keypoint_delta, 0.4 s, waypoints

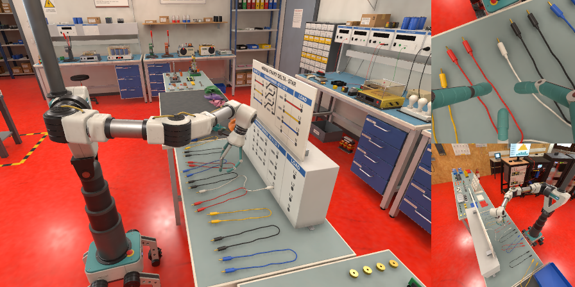R 32 673 986, -35 93 -6, 56 26 79, 35, tips 0 -24 199, 21 12 200, -21 12 200. Base. Camera 1619, -1 48 88, 100 1 0

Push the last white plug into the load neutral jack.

R491504513450470524488500464i500500500m500500500 B500500500
